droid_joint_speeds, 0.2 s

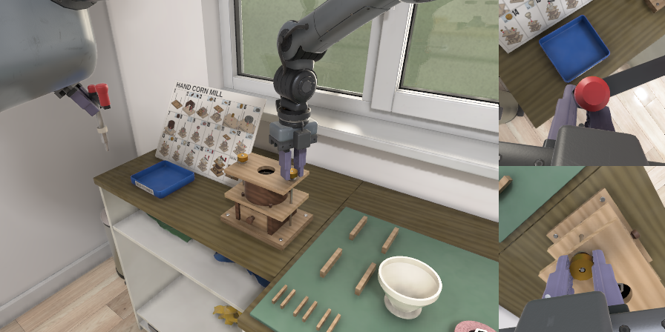R joints 88 58 -118 109 -62 -10 -84, 401 -328 956, 0 0 -100, -67 74 0, 25. L joints 77 71 -97 115 -42 3 64, 453 239 1044, 23 -52 -82, -91 -42 0, 15. Torso joints 638. Base. Camera -299 -462 1366, 83 28 -49, 30 -95 -3

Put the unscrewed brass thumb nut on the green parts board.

[0.07, -0.02, -0.10, 0.00, 0.04, 0.02, -1.47, 1.00, 0.00, 0.00, 0.00, 0.00, 0.00, 0.00, 0.00, 1.00, 0.000, 0.000, 0.000, 0.00]
